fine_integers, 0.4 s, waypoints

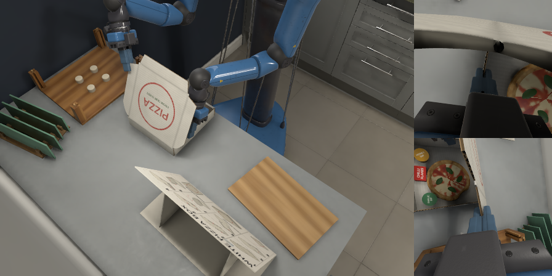R 535 -184 229, 37 47 -81, 90 3 43, 5. L 520 78 44, 40 8 -91, 3 -100 -7, 3. Base. Camera 1037 616 1109, -42 -37 -83, -65 76 -1
53492,-18409,22934,-19343,-22374,-9702,465,52045,7806,4448,-29999,-282,-6335,317,0,0,0

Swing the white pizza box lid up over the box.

54075,-18174,22920,-19300,-22320,-9647,724,52122,7690,4334,-29915,-246,-6316,0,-10,-4,0
